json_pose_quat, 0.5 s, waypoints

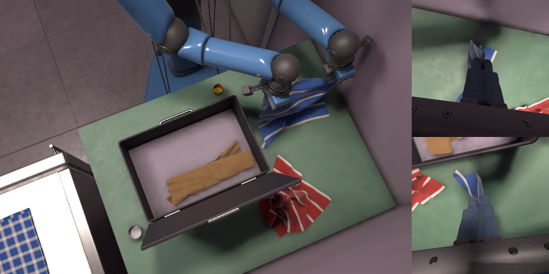R 408 104 206, 9 -9 -99, -100 -1 -9, 3. L 402 344 206, 9 23 -97, 100 1 9, 3. Base. Camera 674 -210 1339, -21 8 -97, 37 93 0
{"right": {"position": [0.408, 0.104, 0.206], "rotation": [0.001, -0.710, 0.702, -0.062], "gripper": 0.003}, "left": {"position": [0.402, 0.344, 0.206], "rotation": [0.048, -0.693, -0.710, -0.112], "gripper": 0.003}, "base": [0.000, 0.000, 0.000]}

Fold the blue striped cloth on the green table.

{"right": {"position": [0.378, 0.104, 0.176], "rotation": [-0.013, -0.711, 0.702, -0.046], "gripper": 0.000}, "left": {"position": [0.372, 0.343, 0.176], "rotation": [0.064, -0.695, -0.709, -0.097], "gripper": 0.000}}
